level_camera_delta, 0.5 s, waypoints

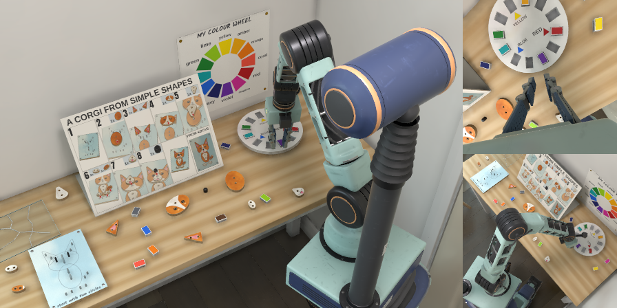R 119 1236 1315, -3 99 17, 99 0 13, 24. Base. Camera 1314, -2 70 71, 100 2 0

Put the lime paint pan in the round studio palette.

R470500390489565502530 B500500500
